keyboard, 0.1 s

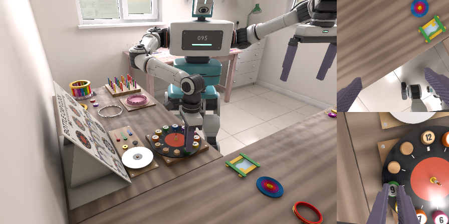R 81 487 592, 0 100 0, -18 0 98, 16. L 476 222 656, 0 100 0, -100 0 -10, 128. Base. Camera 537, 0 49 87, 100 -1 0

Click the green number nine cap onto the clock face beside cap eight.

R> a3 r10 w1 q2
